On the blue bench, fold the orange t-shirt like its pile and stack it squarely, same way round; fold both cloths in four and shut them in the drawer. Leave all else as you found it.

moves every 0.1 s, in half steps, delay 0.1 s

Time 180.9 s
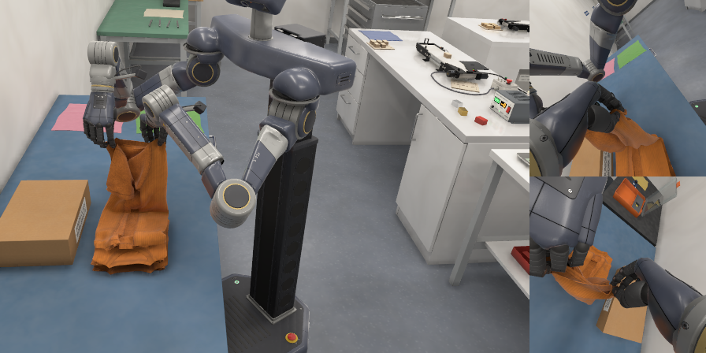C531 R407661552499598518503518402000t516549621i525558625m503557625r487552622l472554609e400662619 L442661555495599516530517406000t509451619i521444625m504441626r487450622l473448609e496654474

R503500517 L503498517e494492500 B505506499
R503498514 L505498515 B504505500
R504498510 L506498511 B503504500
R503498506 L503498506 B502502500
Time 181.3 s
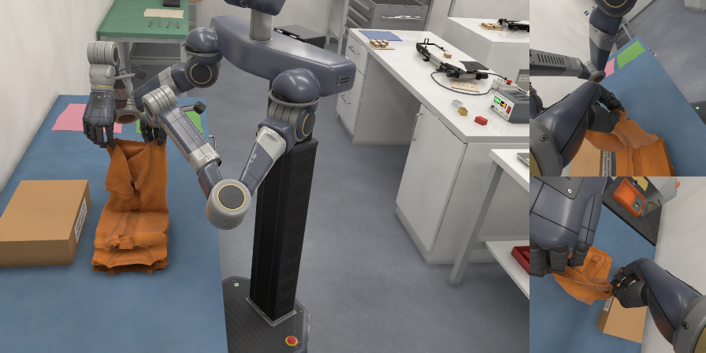C531 R407661552499598518503518402000t516549621i525558625m503557625r487552622l472554609e401663618 L442661555495599516529517406000t509451619i521444625m504441626r487450622l473448609e494653471

hold
hold
hold
hold
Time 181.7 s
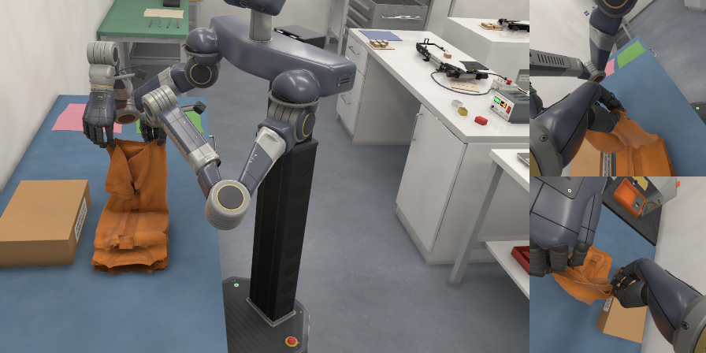C531 R406661552500598518503518402000t516549621i525558625m503557625r487552622l472554609e401663618 L442661555495599516529517406000t509451619i521444625m504441626r487450622l473448609e494653471

hold
hold
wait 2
R500506500 L499506504
R496516499e503502517 L496516507
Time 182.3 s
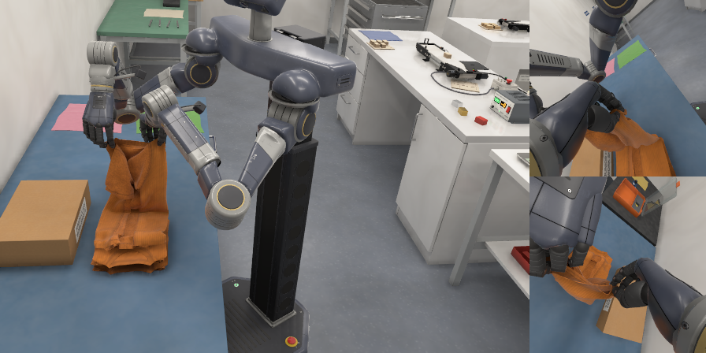C531 R406661551499598518503518402000t516549621i525558625m503557625r487552622l472554609e401664618 L442661555495599516530517406000t509451619i521444625m504441626r487450622l473448609e494653471

R490528496e502498530 L492524506
R489534492e502498530 L490530502501498501500
R493534485501500501500e498492520 L493532493503498503500
R498532473504500501500e490482507 L495532482506500503500
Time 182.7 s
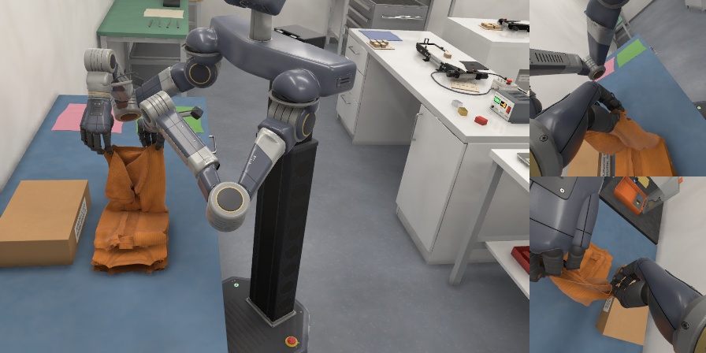C531 R404668550500598518503518402000t516549621i525558625m503557625r487552622l472554609e401663623 L440667556495598517530518406000t509451619i521444625m504441626r487450622l473448609e496657472

R501528462506500500500e484474490 L501528465507500504500
R503524450507500498500e484478471 L505526452507500504500
R506524448507500501500 L508526446507500501500
R506526450507500501500 L508526446507500501500
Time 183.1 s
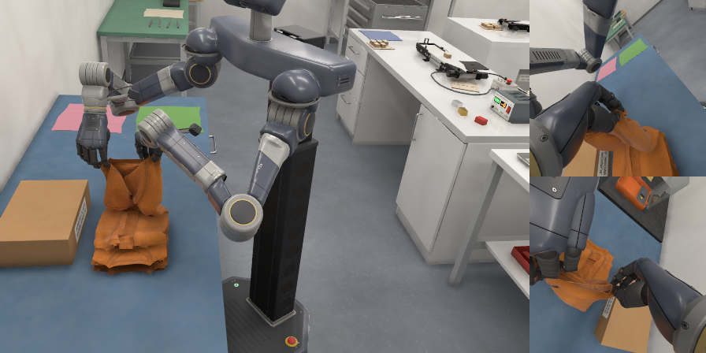C531 R403674541500597523503523403000t516549621i525558625m503557625r487552622l472554609e398658618 L439674547493597522530524407000t509451619i521444625m504441626r487450622l473448609e506665472

R505528455507500501500 L506528450509500503500
R506528456510500501500 L506530456509500503500
R505528457510500501500 L506530459509500503500
R505530457507500501500 L506530459509500503500
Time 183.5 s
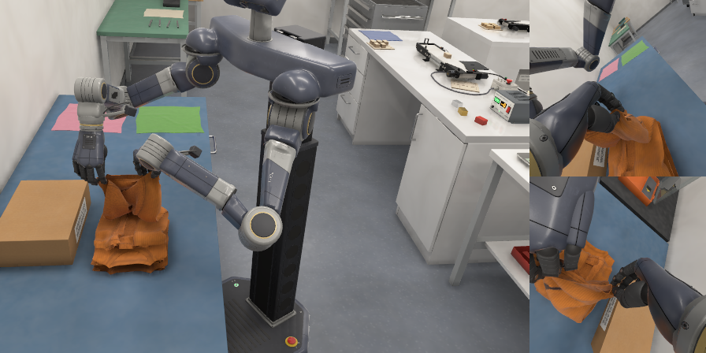C531 R404681531499595531503531405000t516549621i525558625m503557625r487552622l472554609e398657608 L440680537491595529529530409000t509451619i521444625m504441626r487450622l473448609e516672474

R506532459507500501500 L505532457509500503500e533518509
R508532460510500501500 L506534459509500503500e528514508
R506532462510500501500 L506534462509500503500
R506534462508500500500 L506534462509500503500
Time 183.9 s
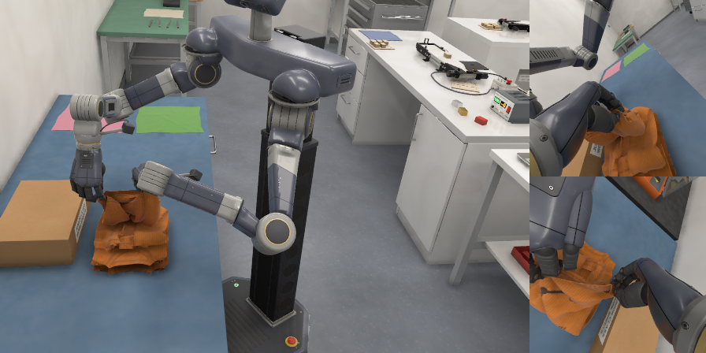C531 R405688521499593538503538407000t516549621i525558625m503557625r487552622l472554609e399655598 L441688527488593536529538412000t509451619i521444625m504441626r487450622l473448609e523676477

R506534462507500501500 L506534462509500503500
R506536465507500501500 L506536465509500503500
R505536466507500501500 L508538466506500503500
R505538466508500500500 L508538466506500503500
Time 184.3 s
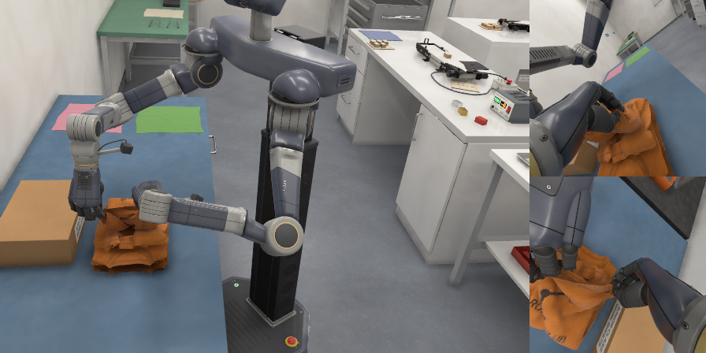C531 R406696513499590544503544410000t516549621i525558625m503557625r487552622l472554609e402655588 L442696519486590542528544415000t509451619i521444625m504441626r487450622l473448609e527680480

R506538467508500500500 L505538466509500503500
R506538467507500501500 L506538467509500503500
R505536469509500503500 L507536470507500501500e499500499
R505530474509500503500 L505532474507500501500e497498497
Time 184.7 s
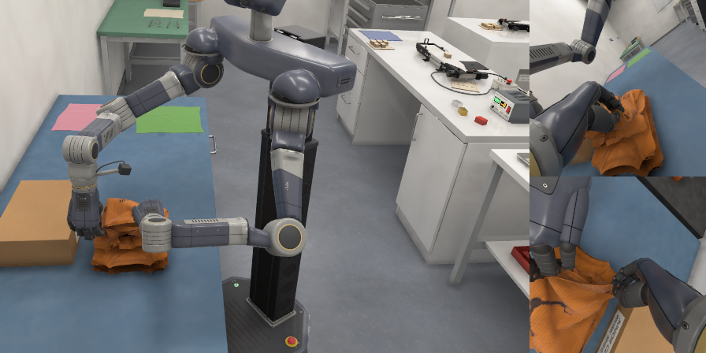C531 R407705505499586550503550414000t516549621i525558625m503557625r487552622l472554609e406654578 L443705511484586548527550418000t509451619i521444625m504440626r487450622l473448609e528681482

R504522482506500500500 L504524482506500503500e494498500
R503516489503500500500 L503516489504500501500
L501508496
hold
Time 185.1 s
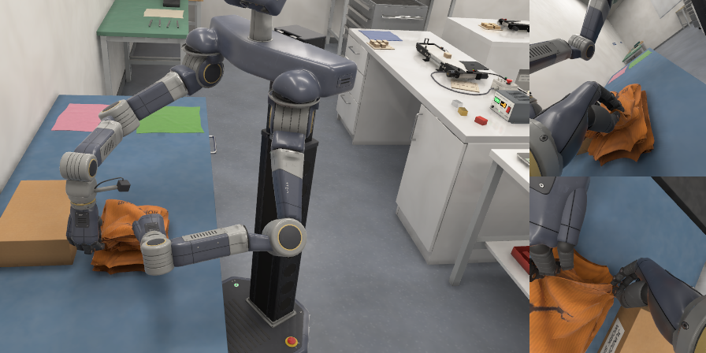C531 R408710501498584554503554416000t516549621i525558625m503557625r487552622l472554609e409653573 L444710507483584552526554420000t509451619i521444625m504440626r487450622l473448609e528681482

hold
hold
R501500501
hold
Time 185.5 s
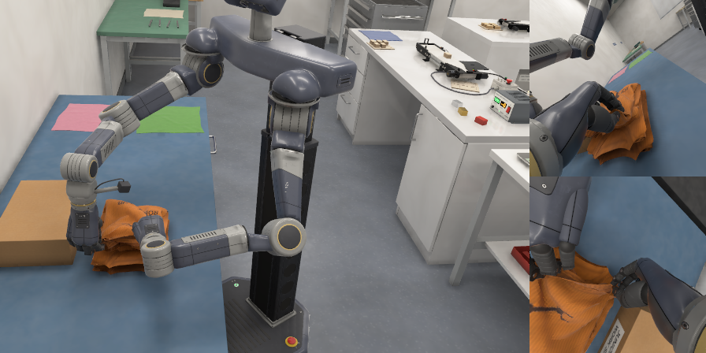C531 R408710501498584554503554416000t516549621i525558625m503557625r487552622l472554609e409653573 L444710507483584552526554420000t509451619i521444625m504440626r487450622l473448609e528681482

L500498503
L499498504
hold
hold
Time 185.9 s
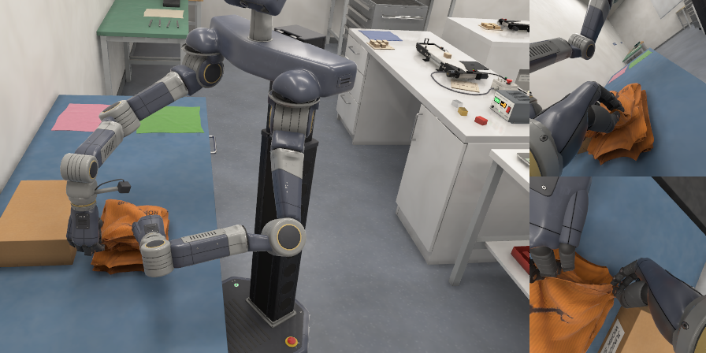C531 R408710501498584554503554416000t516549621i525558625m503557625r487552622l472554609e409653573 L444710508483584552526554420000t509451619i521444625m504440626r487450622l473448609e528681482

hold
R500488506 L500490506
R497476511497500500500 L500478511497500500500
R496462516494500500500 L500464520493500499500
R495452523492500500500 L500454525491502497500
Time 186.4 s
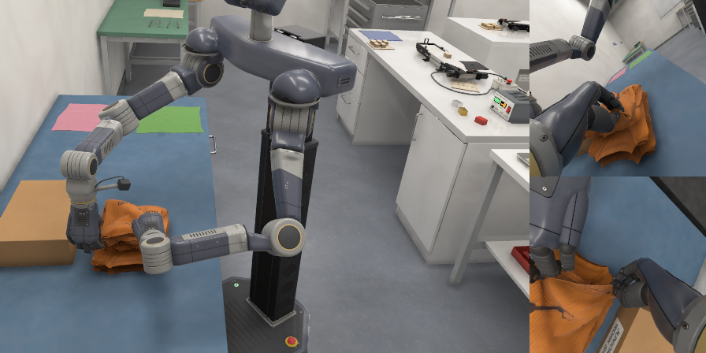C531 R408706502498585553503553415000t516549621i525558625m503557625r487552622l472554609e407653575 L443707509484585550526553419000t509451619i521444625m504440626r487450622l473448609e528681481

R495444528490502499500 L499448530491502497500
R495440534490502499500 L498444534489500497500e494484480
R495438537489500500500 L496442538489500497500e491480478
R496438538489500500500 L496442541490500496500e484478479
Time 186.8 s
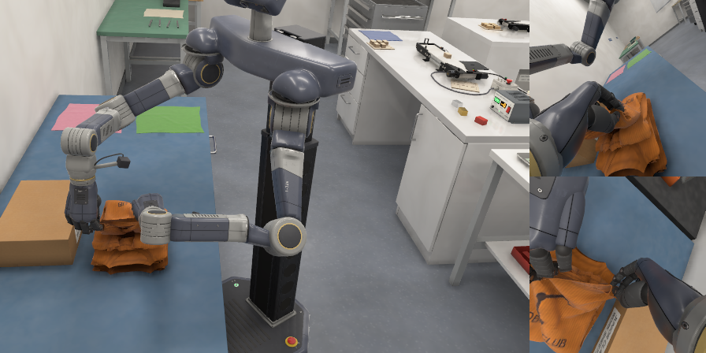C531 R406694508499589546502546411000t516549621i525558625m503557625r487552622l472554609e402653585 L443695515486589543527545415000t509451619i521444625m504440626r487450622l473448609e527678478

R498440542490500499500 L497442544490500496500e478476479
R497442547490500499500 L495444545490500499500e473474479
R495446548490500499500 L495448545490500499500
R494450550490500499500 L495450548490500496500
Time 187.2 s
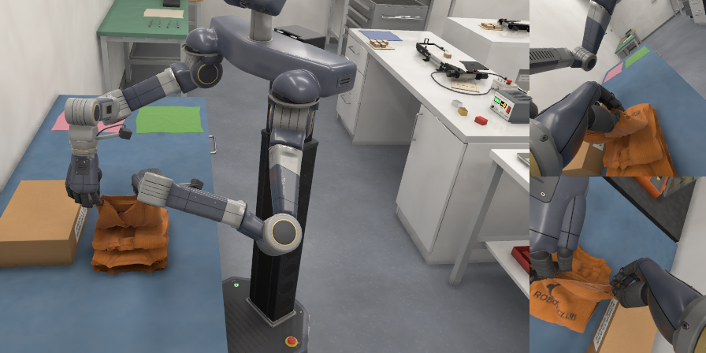C531 R405681517499593537503538407000t516549621i525558625m503557625r487552622l472554609e398652595 L442683524488593536528538412000t509451619i521444625m504441626r487450622l473448609e522672473

R494456552490500499500 L495456551490500496500
R497458555489500500500 L495462551489500497500
R497460558487500499500e494506555 L494464555489500497500
R494464564487500499500e498508559 L495466559487500496500
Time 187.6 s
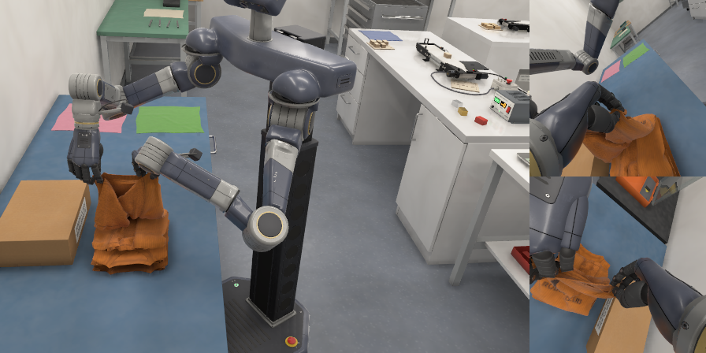C531 R404671529499596529503529404000t516549621i525558625m503557625r487552622l472554609e396654607 L440673535491596527529529409000t509451619i521444625m504441626r487450622l473448609e511665470

R491468567487500499500e500506566 L495470562487500496500
R494472567487500499500e501498576 L493476562487500496500
R494480567487500499500e508506578 L493482562487500496500
R494490567486500500500e521524570 L494490564486500497500
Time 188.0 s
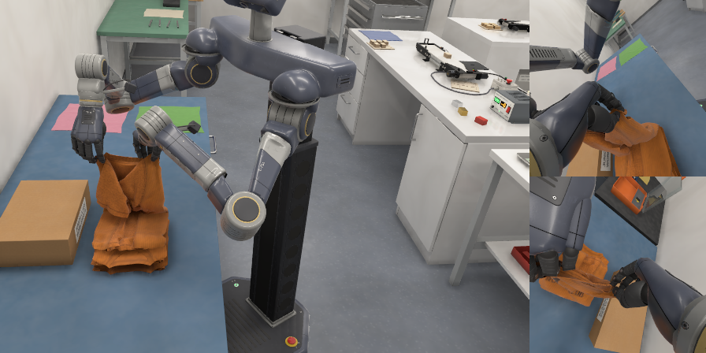C531 R402665543499598518503518402000t516549621i525558625m503557625r487552622l472554609e397655623 L439668548495598517530518406000t509451619i521444625m504441626r487450622l473448609e497655470

R494504567484500499500e535542567 L494504564484500496500
R494516567484500499500 L494516561484500496500
R493526565484500499500 L494524561487500496500
R493532562486498500500 L494528558487500496500e448478536
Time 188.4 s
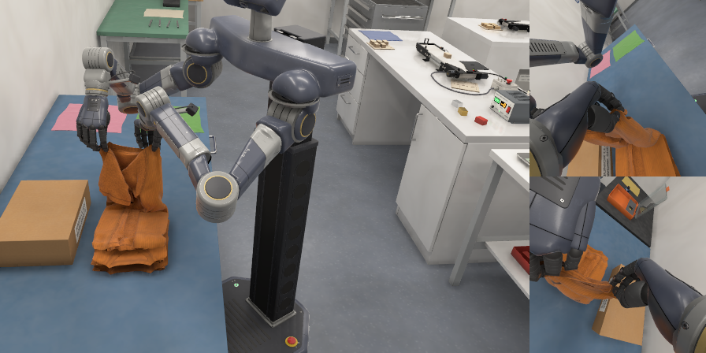C531 R400667557500600506503506400000t516549621i525558625m503557625r487552622l472554609e408667638 L437670562498600505530506405000t509451619i521444625m504441626r487450622l473448609e483648477

R495534559490498499500 L494532555489500497500
R497536555493500499500 L497534552493500499500
R497536547494500500500 L498536545494500500500
R498534540497500500500 L498532540496500499500
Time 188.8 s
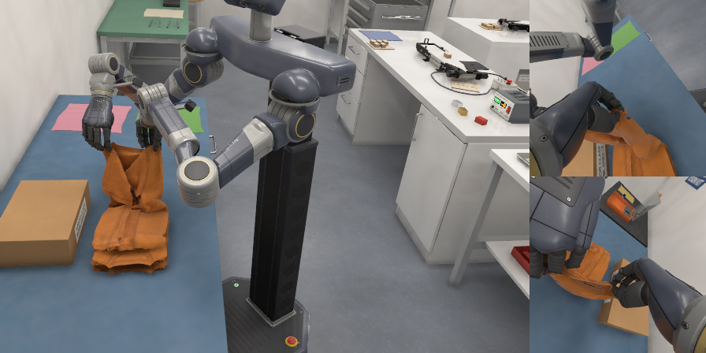C531 R398675570500600497503497400000t516549621i525558625m503557625r487552622l472554609e424678646 L435677574501600498530498405000t509451619i521444625m504441627r487450622l473448609e475646485

R499526530497500500500 L499526530497500500500
R499518521 L500518520
L503508508499500501500
R503502503
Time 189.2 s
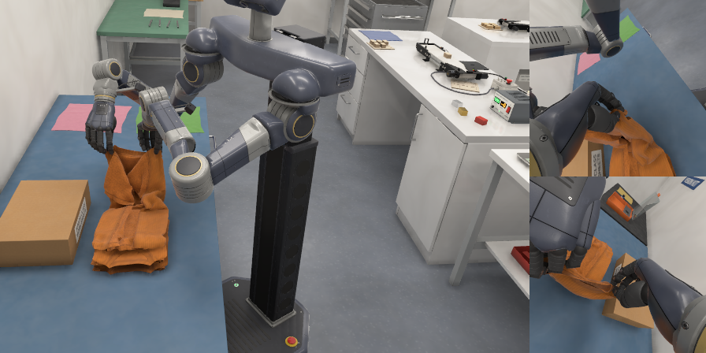C531 R397681576500600495503495400000t516549620i525558625m503557625r487552622l472554609e430682647 L434683580501600496530495405000t509451619i521444625m504441627r487450622l473448609e472648489

hold
R503498500
hold
hold
hold
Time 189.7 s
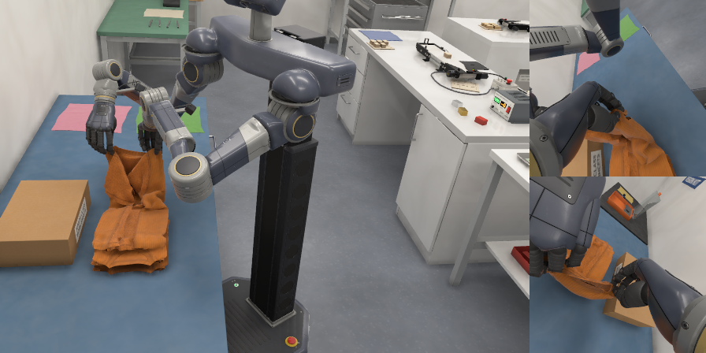C531 R397681576500600495503495400000t516549620i525558625m503557625r487552622l472554609e430682647 L434682580501600495530495405000t509451619i521444625m504441627r487450622l473448609e472647489

R503498497 L504498499
hold
R503498500
hold
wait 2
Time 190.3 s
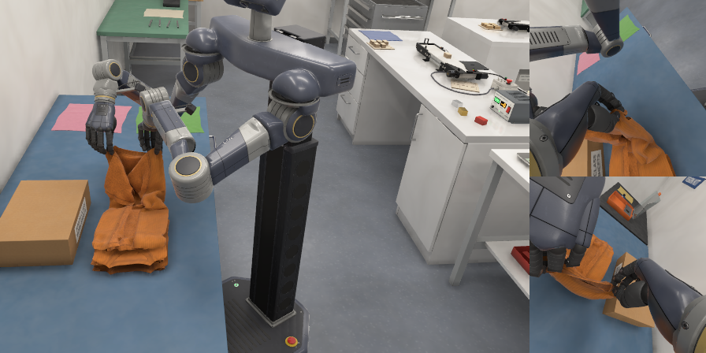C531 R397681576500600495503495400000t516549620i525558625m503557625r487552622l472554609e430682647 L434682580501600495530495405000t509451619i521444625m504441627r487450622l473448609e472647489

R502498510 L502500510
R500500523497500500500 L500502523499500499500
R498506537 L499506538e476488530
R498510548497500500500 L497508550496498499500
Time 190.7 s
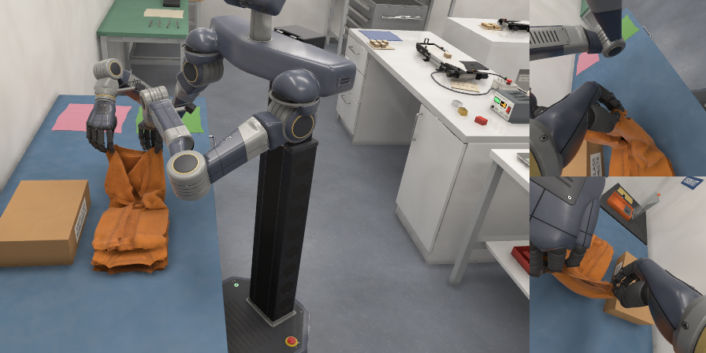C531 R397681581500600494503494400000t516549620i525558625m503557625r487552622l472554609e434683648 L434683584502600494530494405000t509451619i521444625m504441627r487450622l473448609e469646493

R498514551497500500500e534510514 L495512551496498499500
R495516548496500499500e533510512 L498516548
R497520544496500499500e533512504 L498518545497500500500
R496524541496500501500e534512499 L496522541494500500500
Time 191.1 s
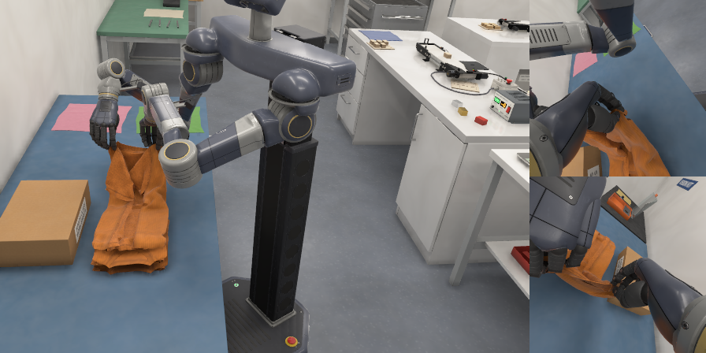C531 R395685592501600490503490401000t516549620i525558625m503557625r487552622l472554609e442686650 L433687595503600491531491405000t509451619i521444625m504441627r487450622l473448609e463645503

R498530540496500501500 L496528541494500497500
R499532538494500500500 L498532537496500499500
R499528530 L501528528497500500500
R500520517497500500500 L502518518497500500500
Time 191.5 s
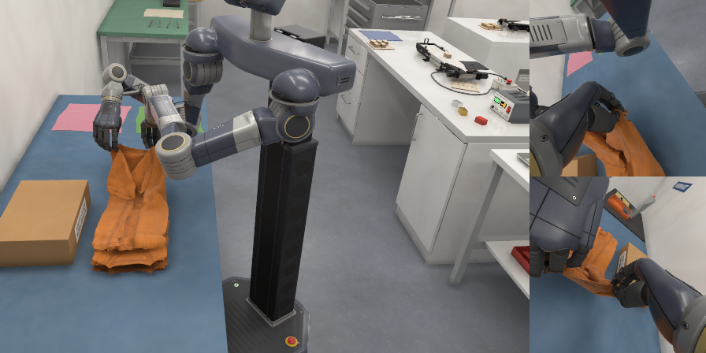C531 R394692600500599486503486401000t516549620i525558625m503557625r487552622l472554609e449689649 L431693603505599487530487406000t509451619i521444625m504441627r487450622l473448609e461646511

R502510507 L502508507
L501502501
hold
hold
hold
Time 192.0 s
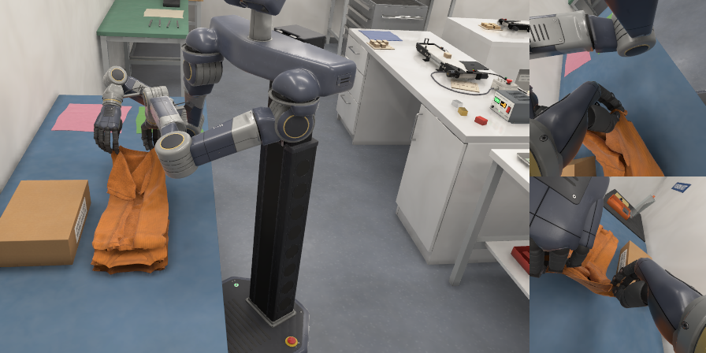C531 R394694601500599486503486401000t516549620i525558625m503557625r487552622l472554609e450689648 L431695604505599487530486406000t509451619i521444625m504441627r487450622l473448609e460647513

R504490493503500500500 L504492493501500501500
R504482484 L505484486
R505474474504498501500 L505474474504500501500
R508466466507500501500 L508468466506500503500
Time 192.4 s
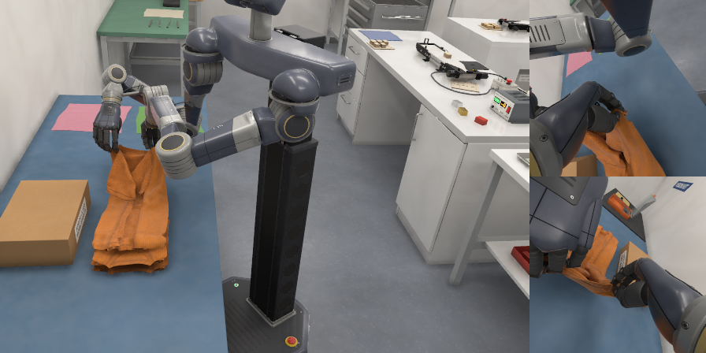C531 R394690598501599488504488401000t516549620i525558625m503557625r487552622l472554609e447688649 L432692601504599489531488406000t509451619i521444625m504441627r487450622l473448609e461646509

R508462457507500501500 L509464459506500503500e515494453
R509460453508500500500 L511460455509500503500e517492450
R509460450508500500500e444466515 L509462453509500503500
R510460449507500501500e441454524 L510464452509500503500
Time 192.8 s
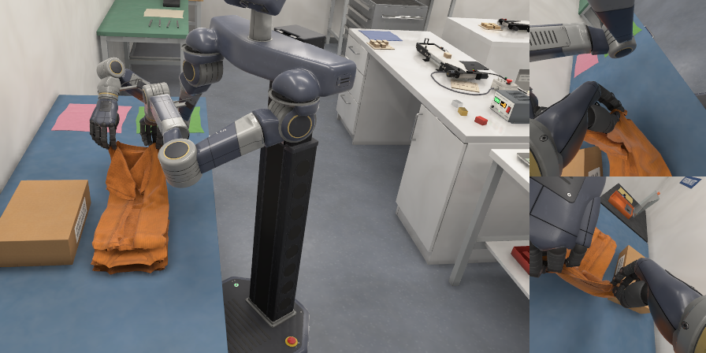C531 R396682588500600495504495400000t516549620i525558625m503557625r487552622l472554609e436682652 L433683592501600495531495405000t509451619i521444625m504441627r487450622l473448609e466645498

R510462449508500500500e437452514 L510464452509500503500
R512464447508500500500 L509464450507500501500
R509466445507500501500 L509468448507500501500
R509470445507500501500 L510472446509500503500
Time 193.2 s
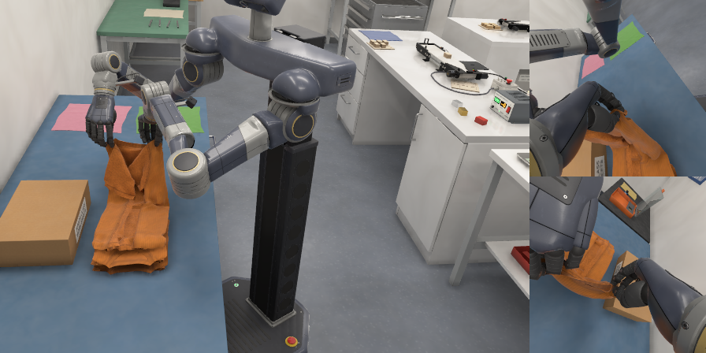C531 R397674576500600502504502400000t516549620i525558625m503557625r487552622l472554609e421672651 L434676581499600501531501405000t509451619i521444625m504441627r487450622l473448609e472646487

R510476443510500501500 L512478445509500503500
R510482440510500501500 L512484445509500503500
R512488439511500500500 L512488442511500503500e553522459
R510492438511500500500 L510492440513500504500e559522459
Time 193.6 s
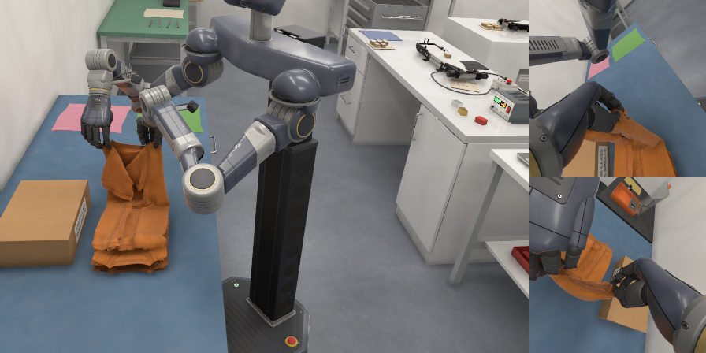C531 R399670563500599510504510401000t516549620i525558625m503557625r487552622l472554609e408664642 L436672568497600509531510405000t509451619i521444625m504441627r487450622l473448609e483651478

R512494436513500501500 L510494440511500505500e559526468
R510496438513500501500 L510498440511502503500e558532475
R510502438510500501500 L510504440511502503500e558530481
R509512439510500501500 L509510442510500504500
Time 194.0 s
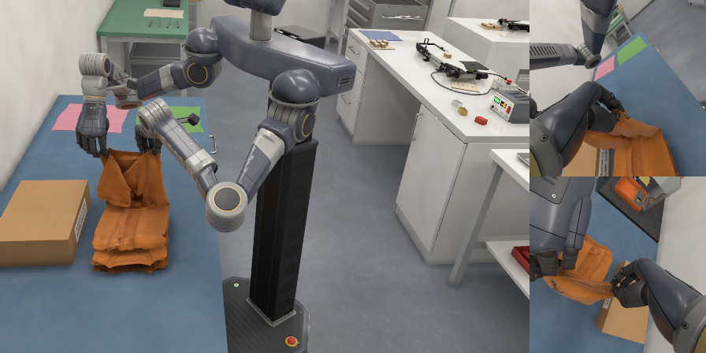C531 R401670549500598520504520402000t516549620i525558625m503557625r487552622l472554609e399656629 L438672555494598519530520407000t509451619i521444625m504441627r487450622l473448609e497657472

R509520442510500501500 L510518443510500504500
R510524443510500501500e486482442 L510524443510500501500
R510526443510500501500e489482442 L510526446510500501500
R509528445510500501500e493486441 L509528448510500504500
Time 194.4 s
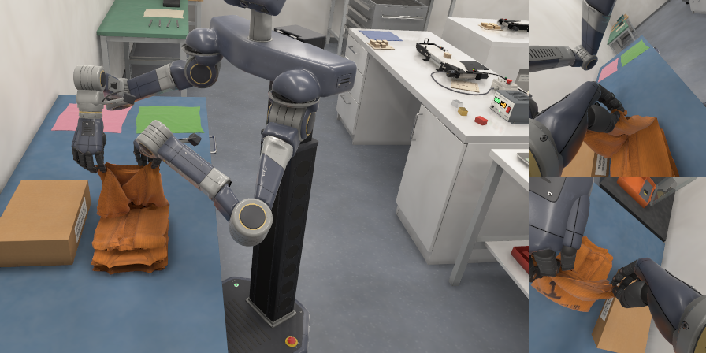C531 R402675536499596528504528404000t516549620i525558625m503557625r487552622l472554609e396652615 L439677543491596527530528409000t509451619i521444625m504441627r487450622l473448609e510666471

R509532448510500501500 L509530448510500504500
R510534449510500501500 L509532450510500501500
R509534450510500501500 L509536453509500503500
R508536452510500501500 L509538453510500504500
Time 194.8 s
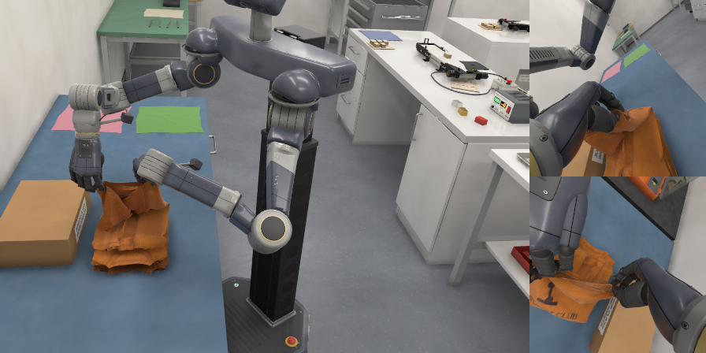C531 R404683525499593537504537407000t516549620i525558625m503557625r487552622l472554609e396651603 L441684532489593535529536411000t509450619i521444625m504440627r487450622l473448609e521673474

R509540453510500501500 L509538453510500504500
R509540453510500501500 L509538456509500503500
R506542456510500501500 L506542459509500503500e519512510
R506542459508500500500 L506542462509500503500e514508508
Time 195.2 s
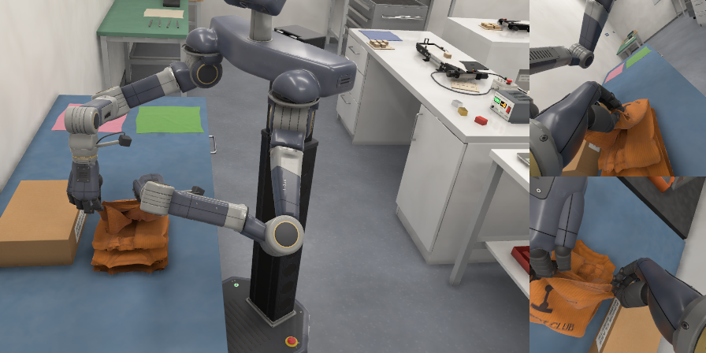C531 R406692514499589545504545411000t516549620i525558625m503557625r487552622l472554609e399650590 L442693522486590542528544415000t509450619i521444625m504440627r487450622l473448609e527678478

R506542465507500501500 L506540465507500501500
R507538470506500503500 L507536470507500501500
R505528480504500501500 L505528480504500501500
R503518489503500500500 L504518487501500501500
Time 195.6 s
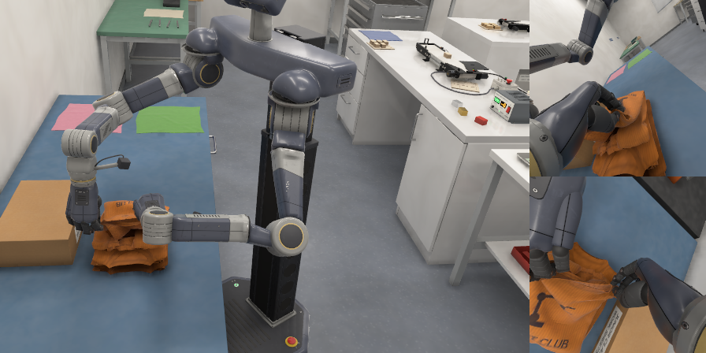C531 R407700507498587550503550413000t516549620i525558625m503557625r487552622l472554609e403651581 L443701515485587547527549417000t509450619i521444625m504440627r487450622l473448609e529680480

R501510496 L503508494
L500502500500500500500
hold
R501498501
